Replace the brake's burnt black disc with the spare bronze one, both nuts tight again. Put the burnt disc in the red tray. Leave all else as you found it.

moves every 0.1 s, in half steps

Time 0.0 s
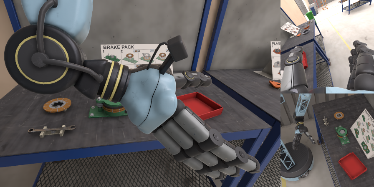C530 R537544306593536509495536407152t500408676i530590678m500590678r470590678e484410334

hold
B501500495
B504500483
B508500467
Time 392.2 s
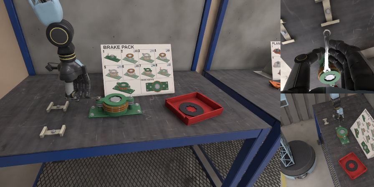C530 R433592400502599512510487599007t500482676i530512678m500513677r470514678e405415361

R500500500500500500500
hold
R500500500500498500500
hold
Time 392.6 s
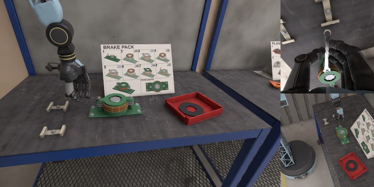C530 R433592400502599512509487599007t500483676i530513678m500513677r470514678e405415361

hold
hold
R499502503500504500500
R500502504500506500500
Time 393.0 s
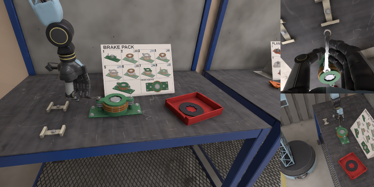C530 R434592400502599513510487599007t500483676i530513678m500513677r470514678e406415361

R501500506500506500500
R499500507500506500500
R500500509500508500500
R500500509500508500500
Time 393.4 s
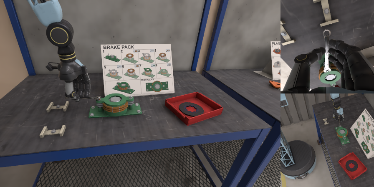C530 R434592401503599512513488598007t500483676i530512678m500513677r470514678e403416361

R500500509500508500500
R501500511502508499500
Rr500482491
hold
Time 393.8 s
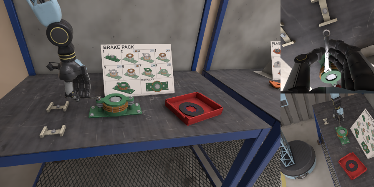C530 R434592401504599512516488598007t500483676i530512678m500513677r470515678e401417360

hold
R500500509501504502500
R501500511501506502500
R502500512500508500500
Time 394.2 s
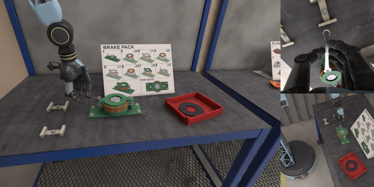C530 R434592402503599512517488598007t500483676i530512678m500513677r470515678e401417360

R502500512502508499500
hold
R500498509
hold
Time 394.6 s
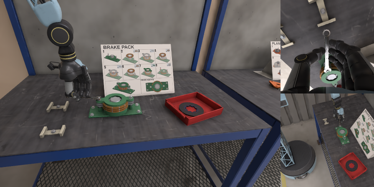C530 R434592402503599512519488597007t500483676i530512678m500513677r470515678e400417360

hold
hold
R502500508500504500500
R501500511500506500500
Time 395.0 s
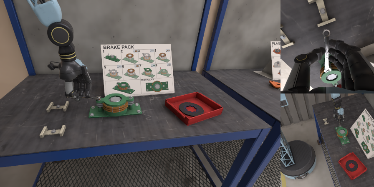C530 R434592402503599512519488597007t500483676i530512678m500513677r470515678e400417360

R502500512502508499500
R502500512502508499500
R502500512502508499500
R502500512500508500500
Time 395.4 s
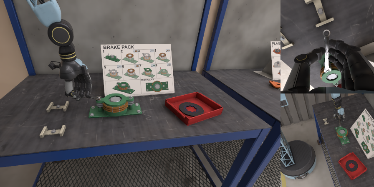C530 R434592403504599512523488597007t500483676i530512678m500513677r470515677e398418360

R502500512500508500500
R502500512502508499500
R502500512502510499500
R502500512
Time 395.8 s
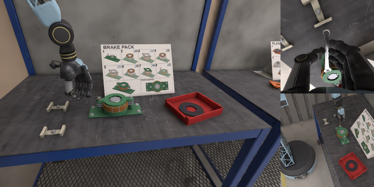C530 R434592404505599511527488596007t500483676i530512678m500513677r470515678e396419360

R502500512502508499500
R502500512503508501500
R502500512503510501500
R503500514500510500500
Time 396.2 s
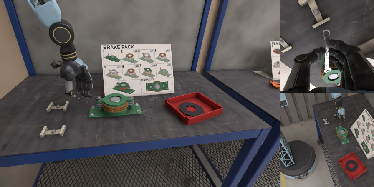C530 R434593405505599512530487594007t500483676i530512678m500513677r470515678e395420360

R503500514500508500500
R503500514502508499500i500499499r500481492
R502500512502508499500
R502500512502508499500
